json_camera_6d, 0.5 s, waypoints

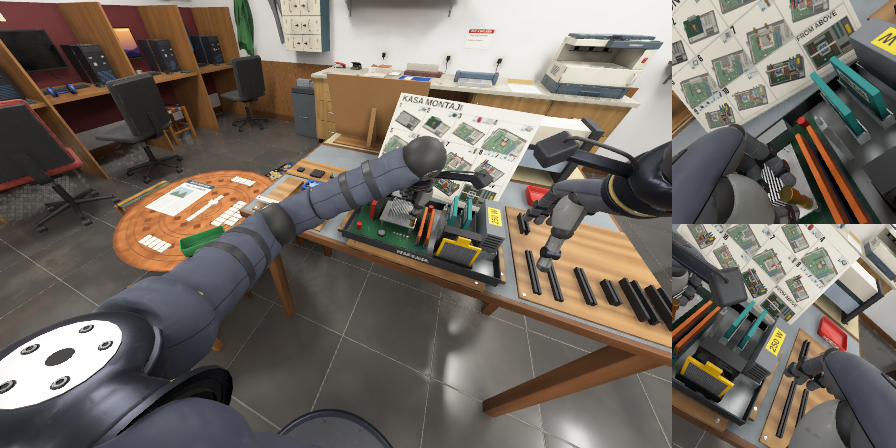R 332 23 368, 0 73 68, 44 -61 66, 96, tips 15 -12 123, 21 106 124, 4 106 125, -13 107 122, -28 104 102. L 207 -30 581, 0 73 68, -41 62 -66, 6, tips 11 -33 125, 20 -61 125, 6 -45 70, -10 -41 62, -22 -41 56. Base. Camera 1262, 0 -73 -68
{"right": {"position": [0.332, 0.023, 0.368], "rotation": [-0.899, -0.298, 0.322, 0.438, -0.610, 0.660], "gripper": 0.096, "thumb": [0.015, -0.012, 0.123], "index": [0.021, 0.106, 0.124], "middle": [0.004, 0.106, 0.125], "ring": [-0.013, 0.107, 0.122], "little": [-0.028, 0.104, 0.102]}, "left": {"position": [0.207, -0.030, 0.581], "rotation": [0.910, 0.281, -0.305, -0.415, 0.621, -0.665], "gripper": 0.006, "thumb": [0.011, -0.033, 0.125], "index": [0.020, -0.061, 0.125], "middle": [0.006, -0.045, 0.070], "ring": [-0.010, -0.041, 0.062], "little": [-0.022, -0.041, 0.056]}, "base": [0.000, 0.000, 0.000]}

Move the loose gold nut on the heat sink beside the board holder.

{"right": {"position": [0.333, 0.023, 0.367], "rotation": [-0.899, -0.298, 0.321, 0.438, -0.610, 0.661], "gripper": 0.096, "thumb": [0.015, -0.012, 0.123], "index": [0.021, 0.106, 0.124], "middle": [0.004, 0.106, 0.125], "ring": [-0.013, 0.107, 0.122], "little": [-0.028, 0.104, 0.102]}, "left": {"position": [0.207, -0.030, 0.580], "rotation": [0.910, 0.281, -0.305, -0.415, 0.622, -0.664], "gripper": 0.009, "thumb": [0.014, -0.030, 0.125], "index": [0.017, -0.064, 0.125], "middle": [0.006, -0.044, 0.072], "ring": [-0.010, -0.041, 0.063], "little": [-0.021, -0.041, 0.056]}, "base": [0.000, 0.000, 0.001]}
